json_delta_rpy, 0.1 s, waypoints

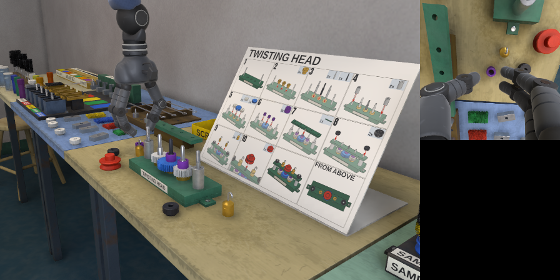R 615 255 63, 0 -2 -100, -99 -14 0, 35, tips 0 -30 176, 15 28 178, -15 28 178. Base. Camera 316 -657 334, 46 83 -31, 88 -48 0

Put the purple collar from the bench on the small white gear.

{"arm": {"position": {"x": 0.1, "y": 0.3, "z": -15.0}, "rotation": {"roll": 0.2, "pitch": -0.2, "yaw": -0.5}, "grip": 0.19, "thumb": {"thumb_x": 0.0, "thumb_y": 3.5, "thumb_z": -0.5}, "index": {"index_x": 0.0, "index_y": -3.0, "index_z": -0.5}, "middle": {"middle_x": 0.0, "middle_y": -3.0, "middle_z": -0.5}}, "base": {"forward": 0.1, "left": 0.1, "turn_left": 0.0}}
